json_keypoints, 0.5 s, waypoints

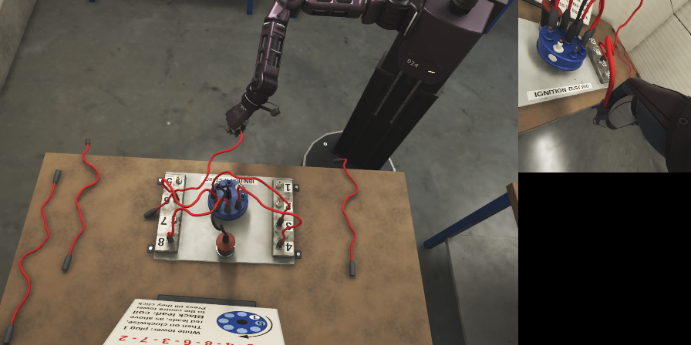R 523 -414 978, -3 1 -100, 90 -44 -3, 10, tips 12 26 106, 18 48 107, 2 49 107, -8 33 55, -18 33 50. Base. Camera 1123 -90 2069, -42 -16 -90, -50 86 8
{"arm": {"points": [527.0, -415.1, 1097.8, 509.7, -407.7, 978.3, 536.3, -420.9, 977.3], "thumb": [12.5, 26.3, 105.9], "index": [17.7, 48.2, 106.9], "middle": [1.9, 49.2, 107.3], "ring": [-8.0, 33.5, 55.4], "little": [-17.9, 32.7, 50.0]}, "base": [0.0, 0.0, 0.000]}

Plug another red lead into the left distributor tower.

{"arm": {"points": [562.0, -368.2, 1112.5, 595.4, -349.5, 998.4, 607.0, -365.6, 1000.9], "thumb": [11.4, 47.1, 99.1], "index": [16.9, 38.7, 103.8], "middle": [3.7, 36.8, 101.3], "ring": [-8.0, 33.5, 54.6], "little": [-17.4, 32.6, 49.7]}, "base": [0.0, 0.1, 0.000]}
